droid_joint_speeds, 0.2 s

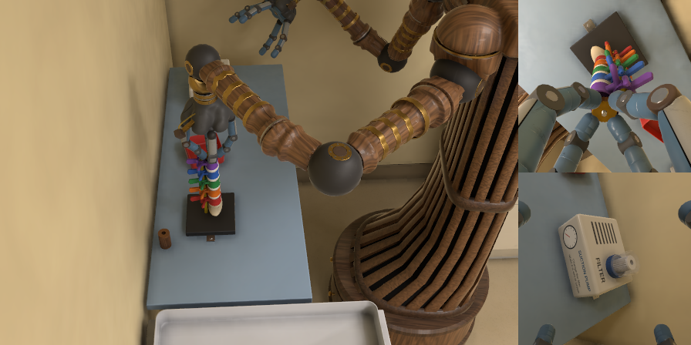R joints 80 23 -55 124 69 -88 46, 646 -328 199, 63 59 -50, 73 -66 15, 195, tips 0 -110 179, 109 0 179, 0 109 179, -109 0 179. L joints 57 90 -83 103 92 -97 -115, 677 326 253, 0 1 -100, 95 32 0, 21, tips 0 20 178, 20 2 178, 2 -21 178, -20 -2 178. Torso joints 355. Base. Camera 413 1451 1328, 9 -70 -71, -99 -12 0

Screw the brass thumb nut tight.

[0.00, 0.00, 0.00, 0.00, 0.00, 0.00, 0.00, 0.00, 0.000, 0.000, 0.000, 0.000, 0.000, 0.000, 0.000, 0.000, 0.000, 0.000, 0.000, 0.000, 0.00, 0.00, 0.00, 0.00, 0.00, 0.00, 0.00, 0.96, 0.005, 0.109, 0.062, 0.161, -0.036, 0.105, -0.028, -0.146, 0.091, -0.145, 0.020, 0.095, 0.000, 0.000, 0.000, 0.00]
